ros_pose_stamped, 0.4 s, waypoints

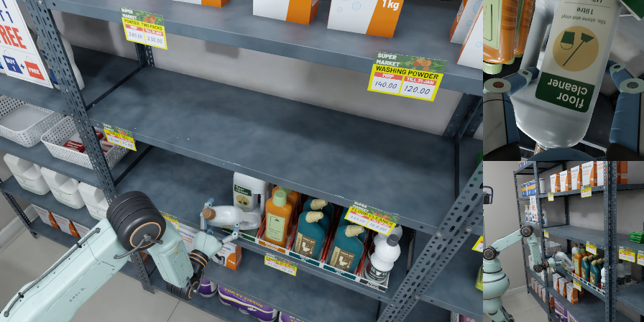R 583 -208 150, 99 -4 15, 4 100 0, 113, tips 0 -50 147, 62 37 147, -60 39 145. Base. Camera -35 -556 1071, 66 30 -69, 42 -91 0
pose: {position: {x: 0.5835, y: -0.2077, z: 0.1495}, orientation: {x: 0.013, y: 0.652, z: -0.015, w: 0.758}}
gripper: {position: 0.1132}
thumb: {thumb_x: 0.0000, thumb_y: -0.0503, thumb_z: 0.1467}
index: {index_x: 0.0616, index_y: 0.0368, index_z: 0.1467}
middle: {middle_x: -0.0604, middle_y: 0.0387, middle_z: 0.1453}
base: {forward: 0.0000, left: 0.0000, turn_left: 0.000}

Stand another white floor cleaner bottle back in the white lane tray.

pose: {position: {x: 0.5854, y: -0.2077, z: 0.1587}, orientation: {x: 0.045, y: 0.671, z: -0.008, w: 0.740}}
gripper: {position: 0.0983}
thumb: {thumb_x: 0.0000, thumb_y: -0.0360, thumb_z: 0.1455}
index: {index_x: 0.0553, index_y: 0.0312, index_z: 0.1481}
middle: {middle_x: -0.0584, middle_y: 0.0319, middle_z: 0.1468}
base: {forward: -0.0001, left: 0.0000, turn_left: 0.000}
